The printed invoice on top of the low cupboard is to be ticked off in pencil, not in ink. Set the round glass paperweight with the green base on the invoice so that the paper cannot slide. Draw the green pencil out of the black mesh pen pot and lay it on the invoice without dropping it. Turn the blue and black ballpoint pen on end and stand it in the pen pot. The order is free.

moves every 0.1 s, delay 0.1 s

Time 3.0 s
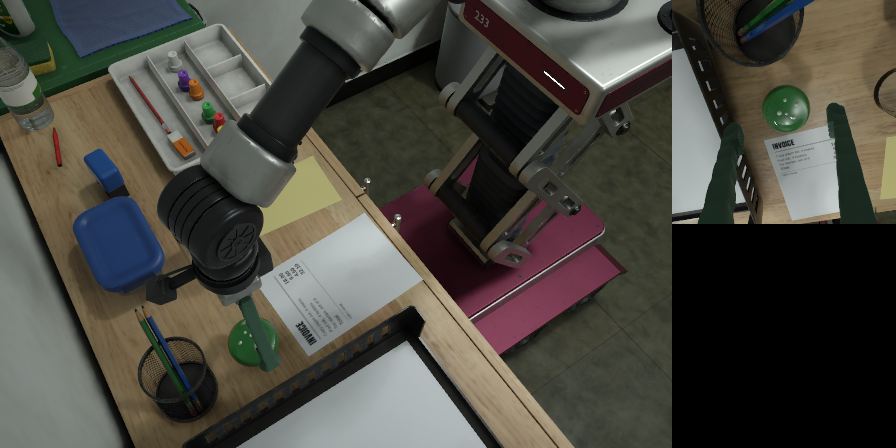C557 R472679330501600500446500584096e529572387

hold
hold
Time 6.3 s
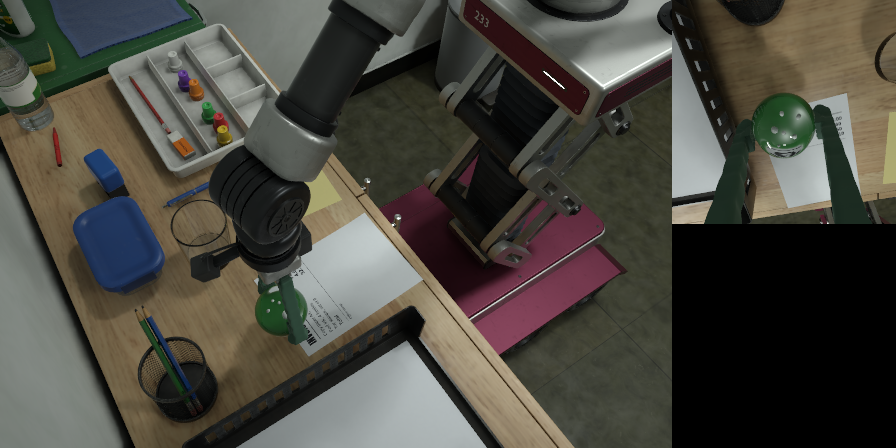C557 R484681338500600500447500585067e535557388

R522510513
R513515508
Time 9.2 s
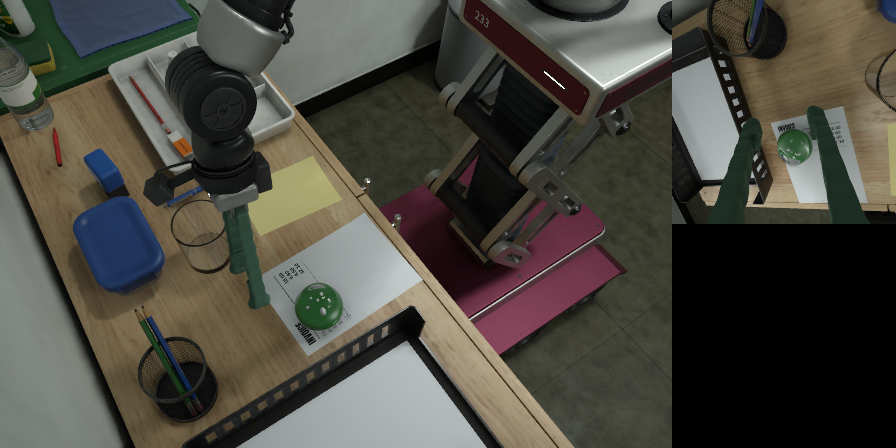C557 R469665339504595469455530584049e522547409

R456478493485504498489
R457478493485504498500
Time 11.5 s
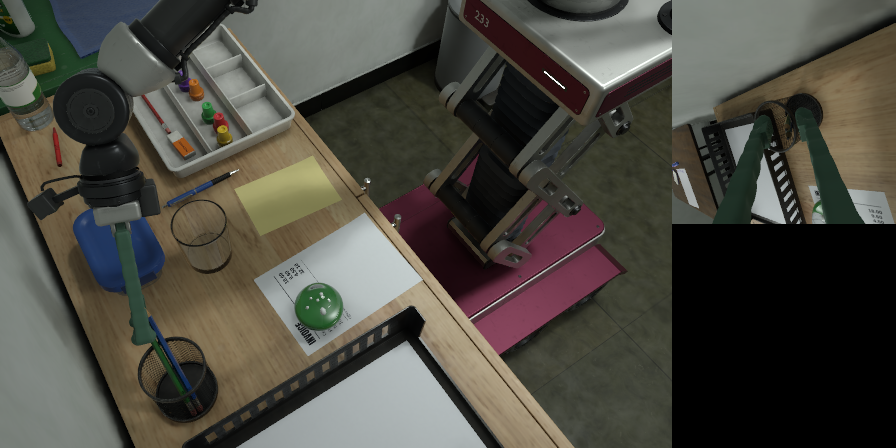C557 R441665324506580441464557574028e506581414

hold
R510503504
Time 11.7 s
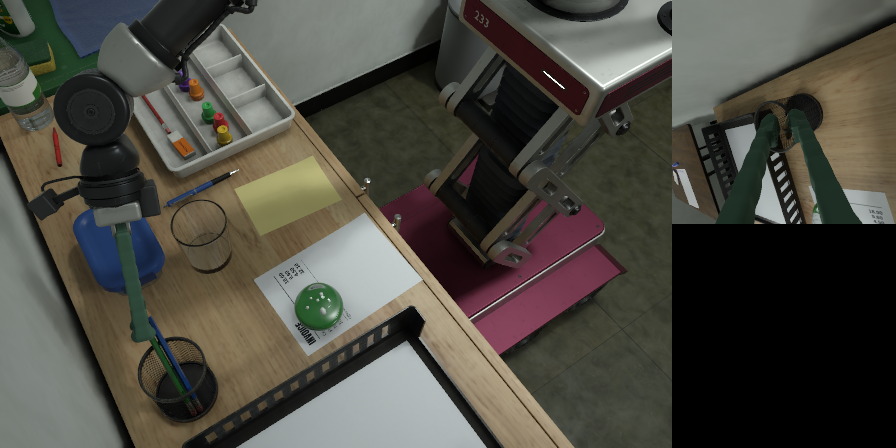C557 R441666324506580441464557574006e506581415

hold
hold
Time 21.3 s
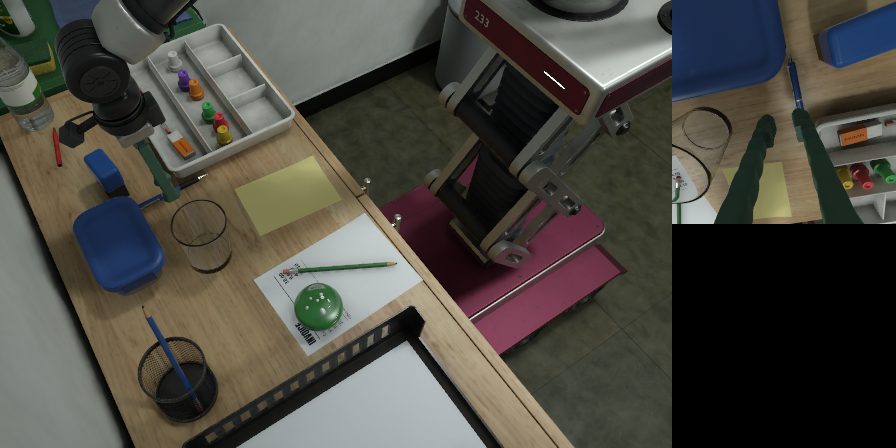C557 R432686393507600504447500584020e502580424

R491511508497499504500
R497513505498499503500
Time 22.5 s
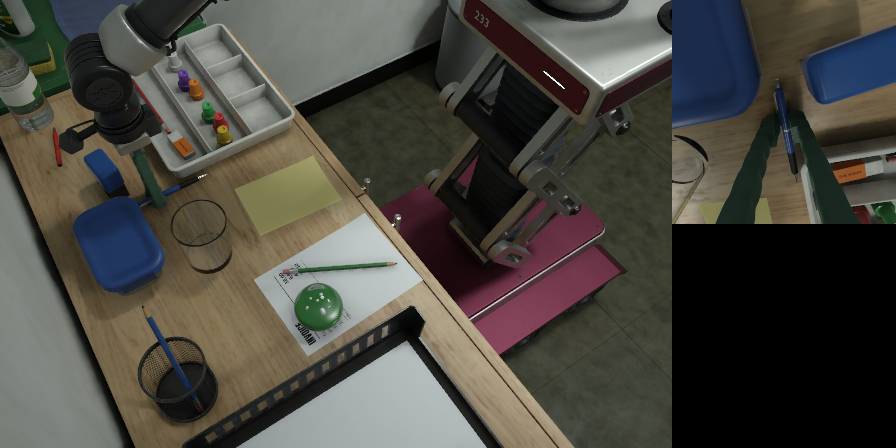C557 R426696395501600500445500584010e500588427

hold
hold
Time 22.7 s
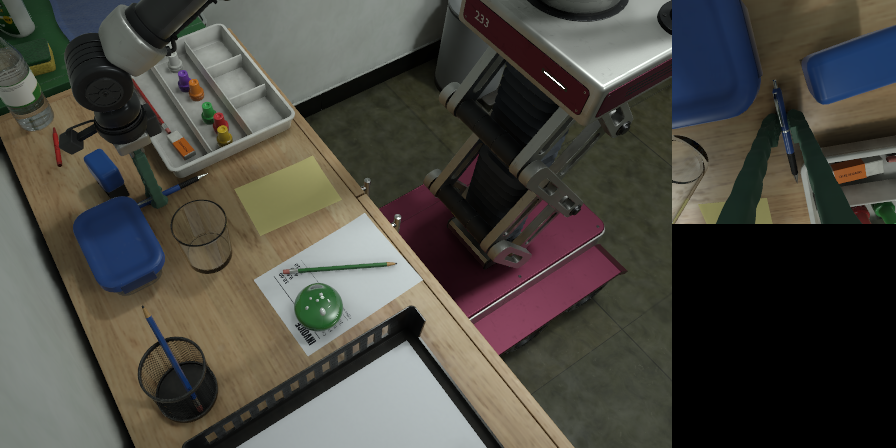C557 R426696395501600500445500584008e500588427

hold
hold
R509501503
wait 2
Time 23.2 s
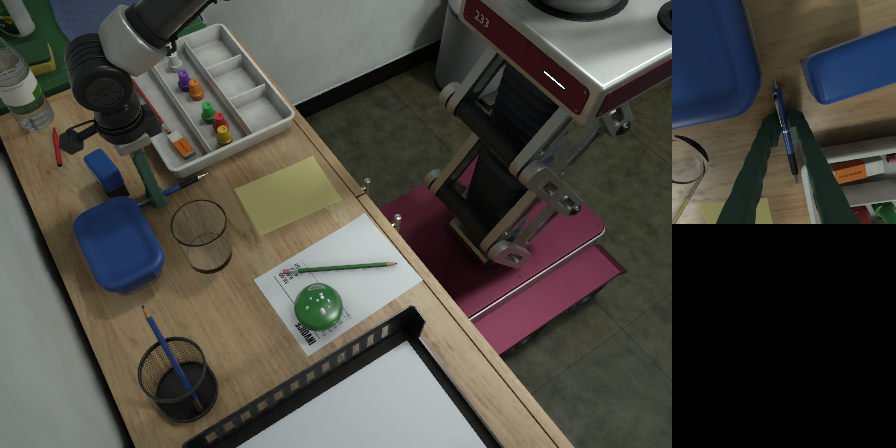C557 R426696395501600500445500584008e500588427

R515498499500500500500
R523497496
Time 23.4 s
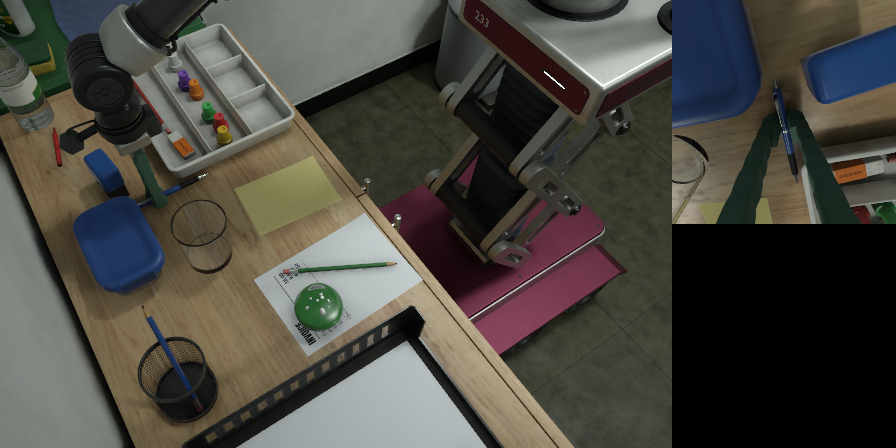C557 R426696395501600500445500584008e500588427

R528496495500500501500
R530495499
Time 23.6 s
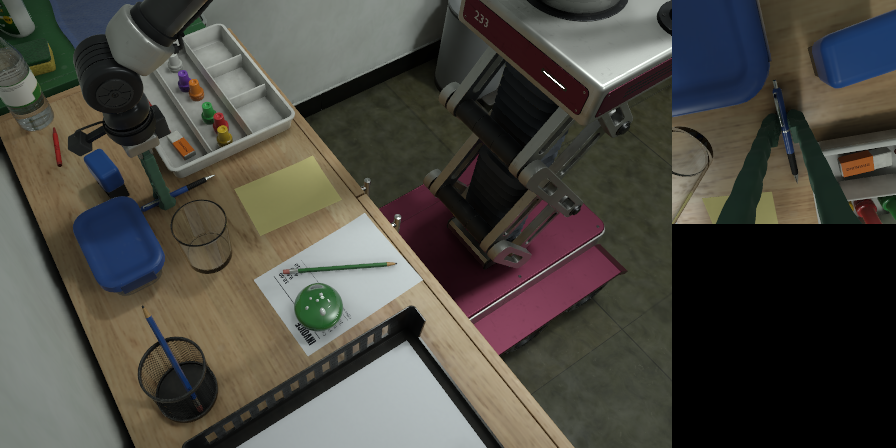C557 R430696394501600500445500584008e501582426

R529497505
R527499508
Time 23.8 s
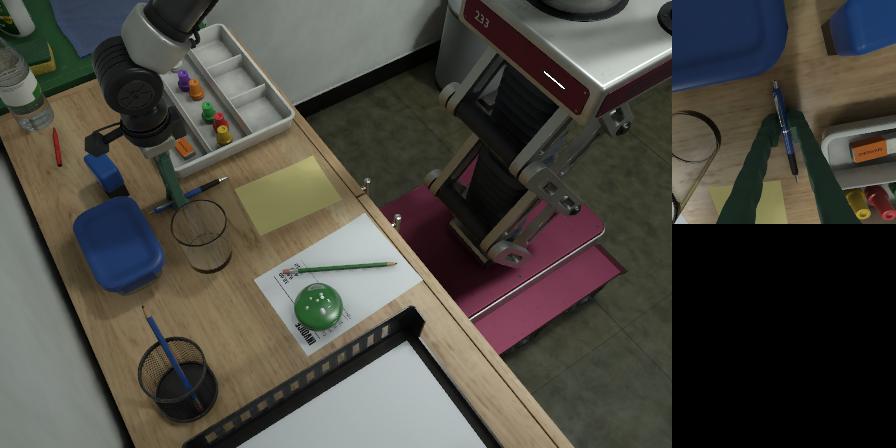C557 R436695394500600500445500584008e503574425

R520502508
R513503506
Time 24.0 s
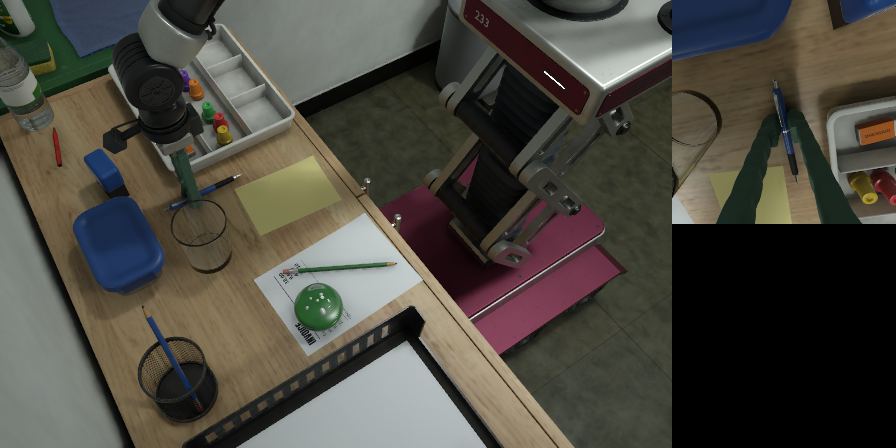C557 R442695395500600500445500584008e504569426

R507502504500500500500
R504500502500500500517
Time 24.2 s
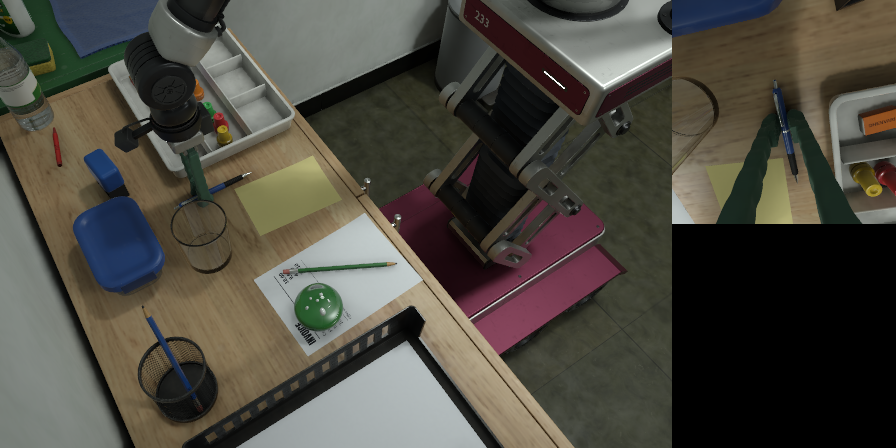C557 R444696396500600500445500584008e504567426

hold
hold
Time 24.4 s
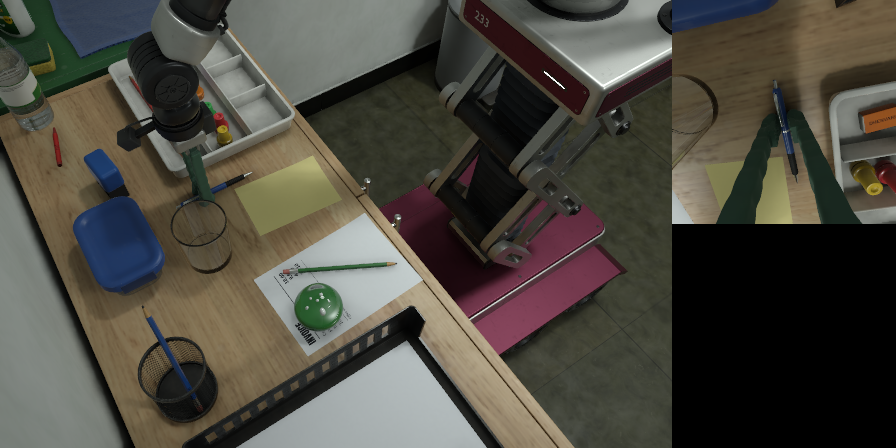C557 R445696397500600500445500584012e504567426

hold
R502500499
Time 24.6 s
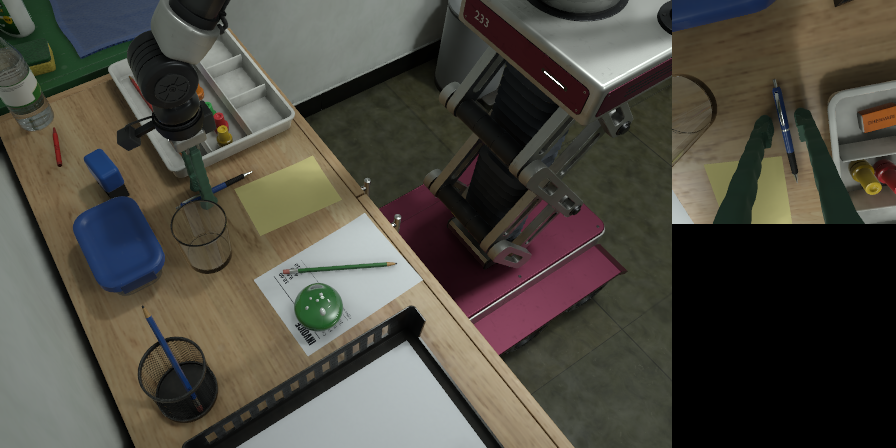C557 R445696397500600500445500584026e504567426

R498495498
R494491495501500499500
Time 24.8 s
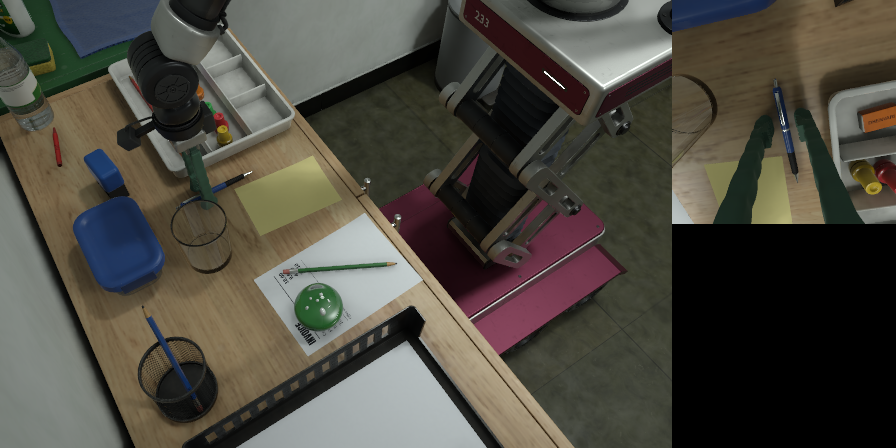C557 R445696397500600500445500584025e504567426

R492490494502500497500
R493493495503500495500
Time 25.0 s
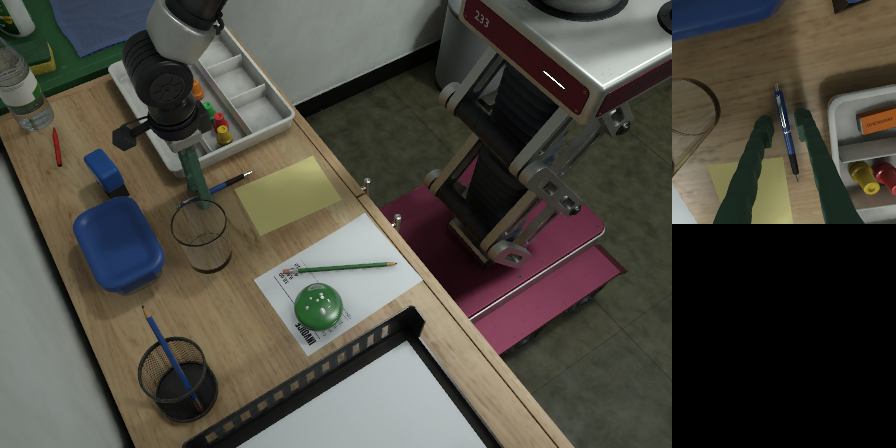C557 R443694396501600501445500584025e504568426

R494495496504500494500
R495495497504500494500
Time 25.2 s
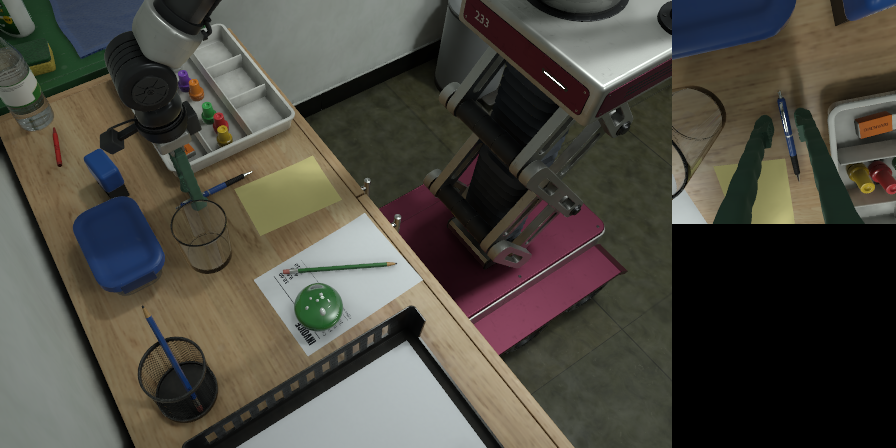C557 R441693394504600503445500584025e504572424

R497496498503500495500
R499497500
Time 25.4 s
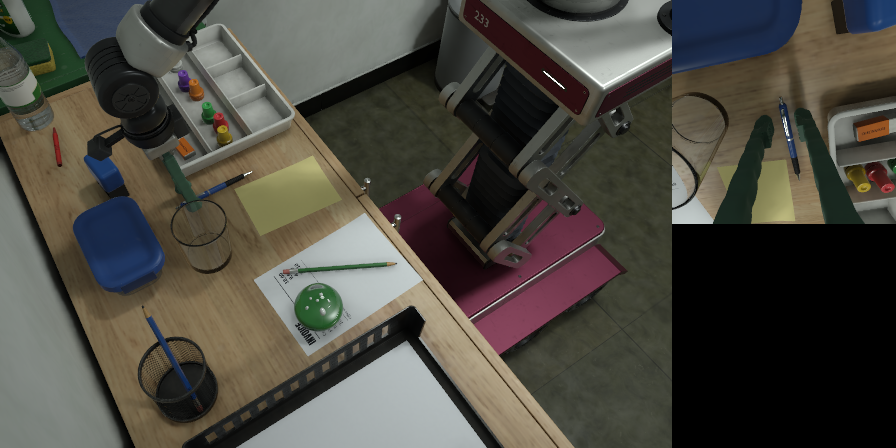C557 R440692393509599506445500584025e503578423

R502498501501500499500
hold
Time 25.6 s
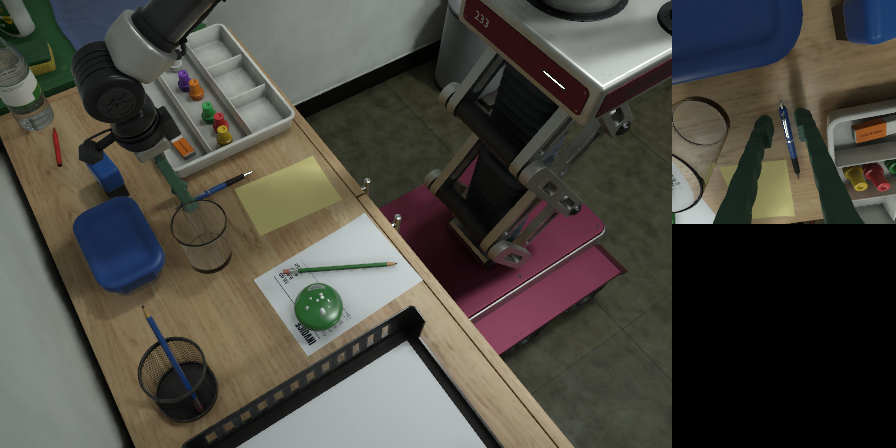C557 R439692393512599508445500584025e503582422

hold
hold
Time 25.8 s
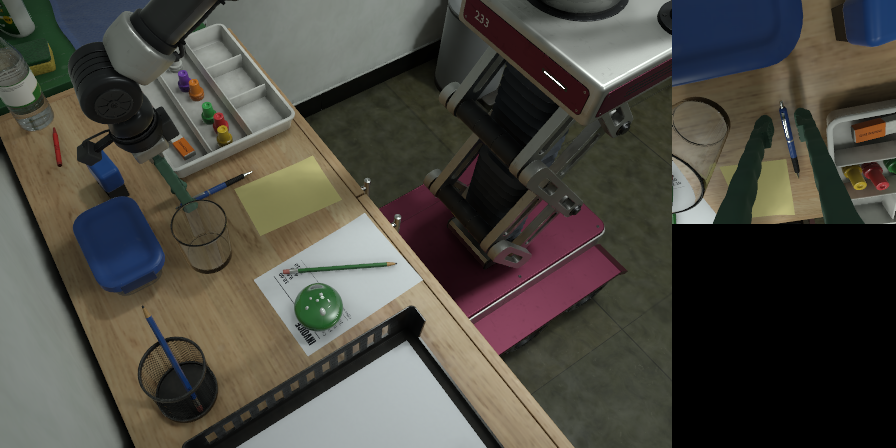C557 R439692392512599508445500584025e503583422

hold
hold
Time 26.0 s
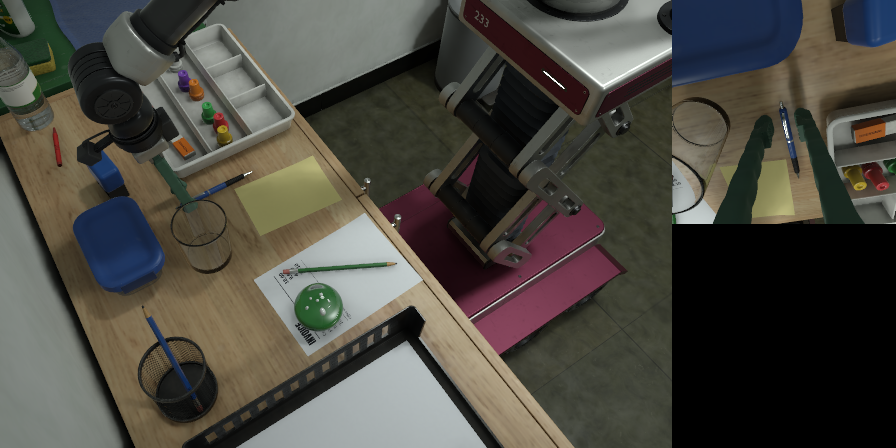C557 R439692392512599508445500584025e503583422

hold
R504498502
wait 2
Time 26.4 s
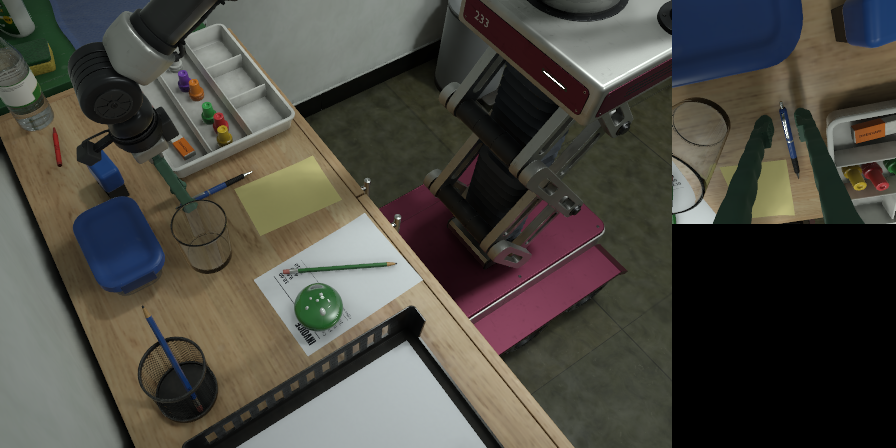C557 R438692392512599508445500584025e503583422

R504499502
hold
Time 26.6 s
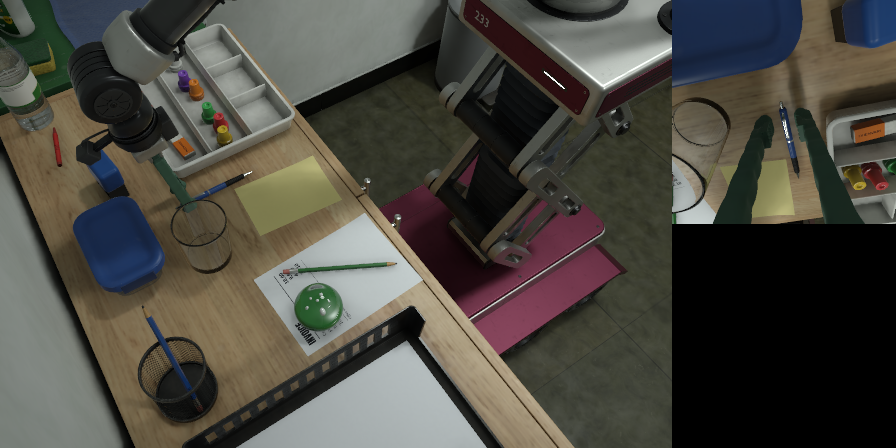C557 R438691392512599508445500584025e503583422

R505502503
R506507503
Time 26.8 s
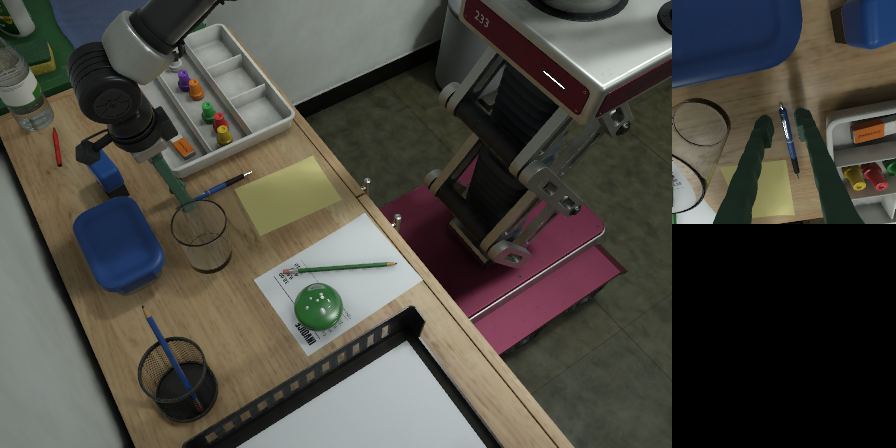C557 R438691392512599508445500584025e503583422

R506510504500501500500
R505508504
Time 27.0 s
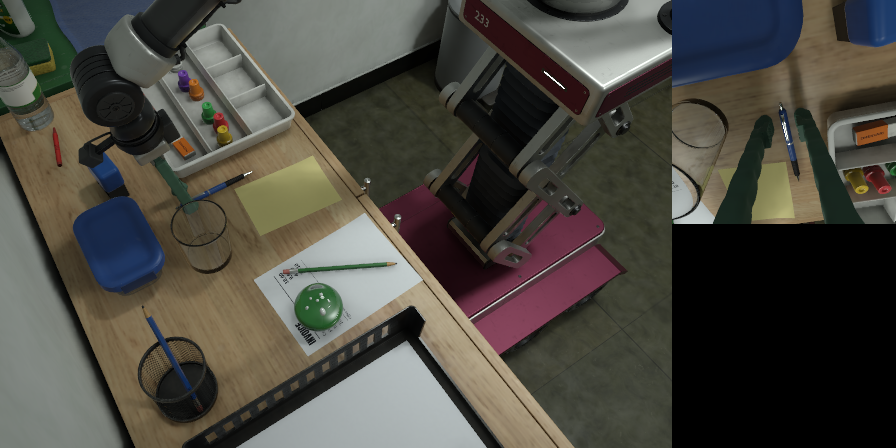C557 R439694393512599508446500584025e502584422

R504505503
hold
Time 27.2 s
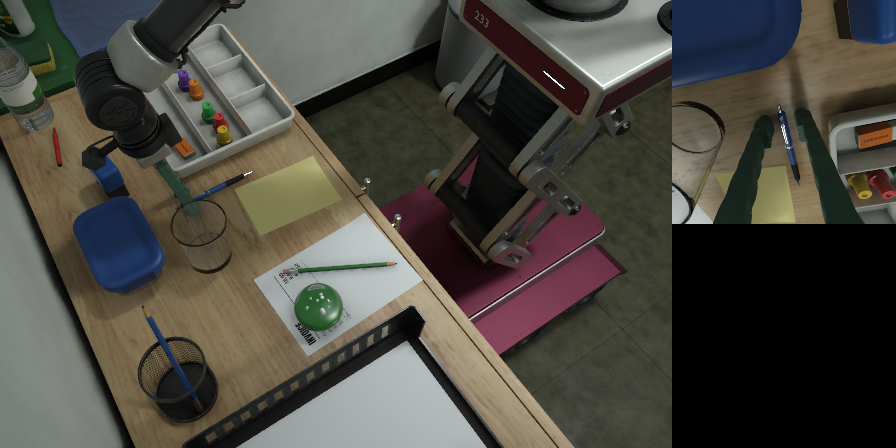C557 R439696393513599508446500584025e502585422

hold
hold
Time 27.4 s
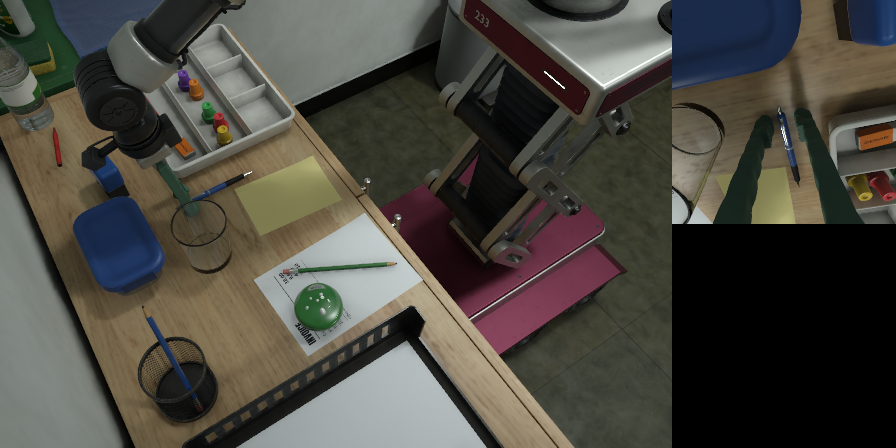C557 R439696393512599508446500584025e502586422

R505500502500500500490
R505500502500500500490
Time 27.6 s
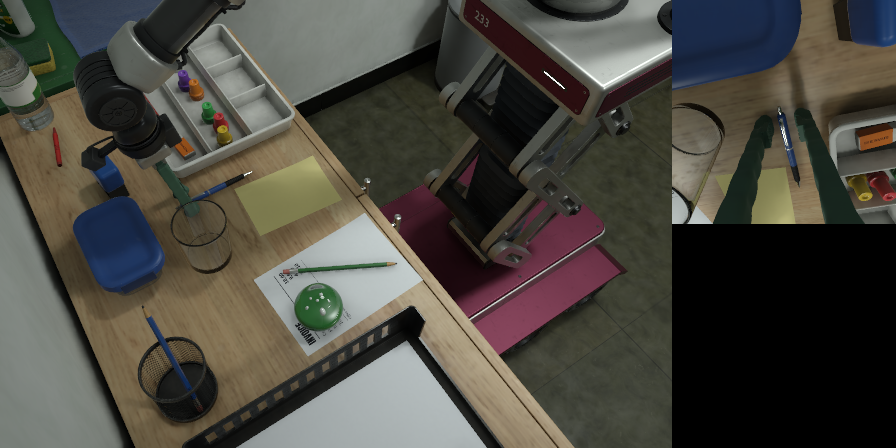C557 R438696393512599508446500584024e502586422

R505500503500500500482
R505500503
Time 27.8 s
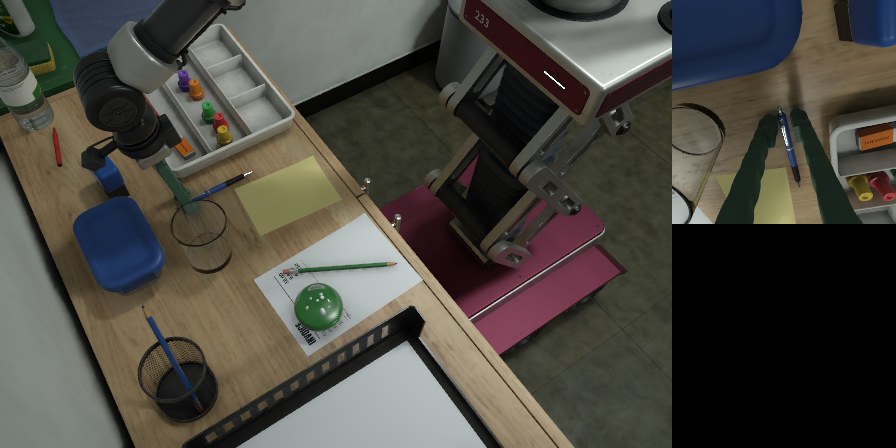C557 R438696393512599508446500584015e502586422

hold
hold
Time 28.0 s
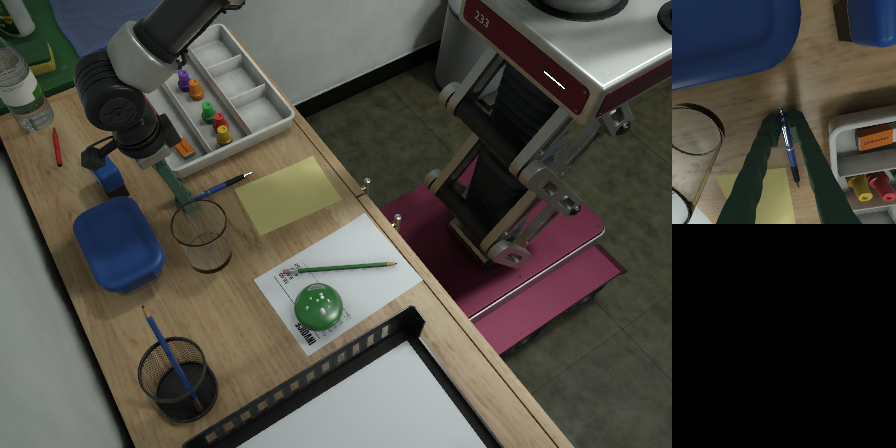C557 R438696393512599508446500584008e502586422

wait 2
R505488502499500501500
R505475502
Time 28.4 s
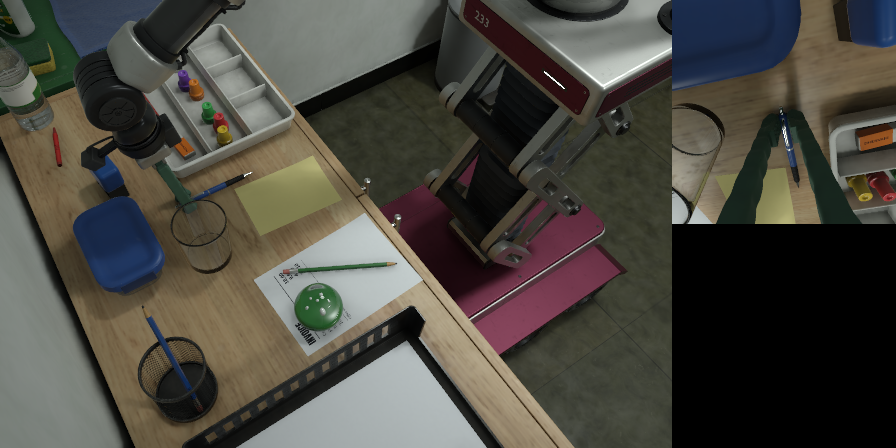C557 R438696393512599508446500584008e502586422

R504459501498500503500
R505453498498500503500
